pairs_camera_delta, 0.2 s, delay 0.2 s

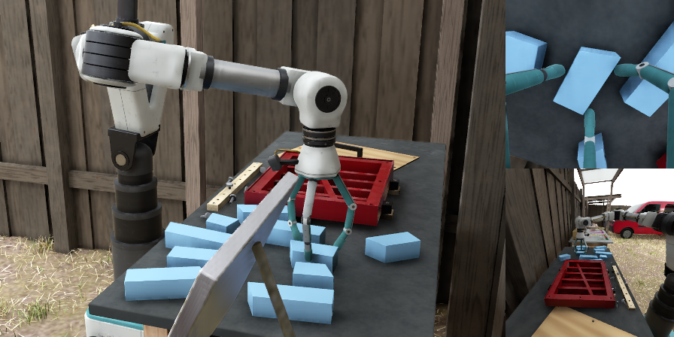R 119 148 1155, 0 95 30, 35 -28 90, 73, tips 0 -43 200, 37 21 200, -37 21 200. Base. Camera 521, 0 -96 -30

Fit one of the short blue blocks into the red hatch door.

position x=+0 y=+0 z=+1 rotation rx=+0.0 ry=+0.0 rz=+0.1 grip=-15 thumb thumb_x=+0 thumb_y=+6 thumb_z=+0 index index_x=-4 index_y=-2 index_z=+0 middle middle_x=+4 middle_y=-2 middle_z=+0 | base forward=+0 left=+0 turn_left=+0.0
